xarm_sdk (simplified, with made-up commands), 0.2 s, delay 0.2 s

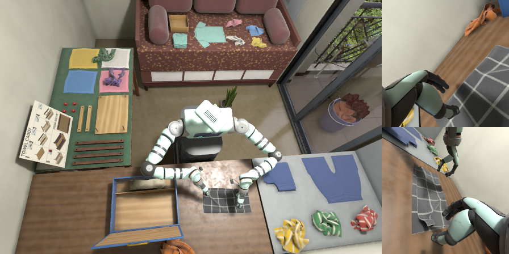R 472 -45 81, 8 6 -99, 77 63 10, 41, tips 13 12 105, 17 66 105, 3 66 105. L 567 171 97, 6 -1 -100, -99 15 -6, 41, tips 13 -12 104, 18 -66 106, 3 -66 105. Base. Camera 720 -303 1580, -44 13 -89, 10 99 9
right.set_servo_cartesian([471.9, -45.3, 81.5, 174.0, 0.1, 129.0])
right.set_gripper_position(435)
right.move_thumb(12.8, 12.2, 104.7)
right.move_index(17.4, 66.0, 105.1)
right.move_middle(3.2, 66.2, 104.9)
left.set_servo_cartesian([567.5, 170.7, 96.6, -176.3, -0.1, -98.9])
left.set_gripper_position(431)
left.move_thumb(12.7, -12.4, 104.4)
left.move_index(17.8, -65.9, 105.6)
left.move_middle(3.3, -65.9, 105.4)
base.move(0.0, 0.0, 0.0)

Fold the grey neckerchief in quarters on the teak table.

right.set_servo_cartesian([464.6, -52.0, 86.1, 176.6, -0.3, 134.5])
right.move_thumb(12.8, 12.3, 104.7)
right.move_index(17.4, 66.5, 105.0)
right.move_middle(2.8, 65.4, 105.7)
left.set_servo_cartesian([577.9, 135.8, 101.6, -177.8, -0.2, -91.1])
left.move_thumb(13.2, -12.4, 104.3)
left.move_index(17.4, -66.7, 105.1)
left.move_middle(3.3, -66.1, 105.4)
base.move(0.1, -0.2, 0.0)
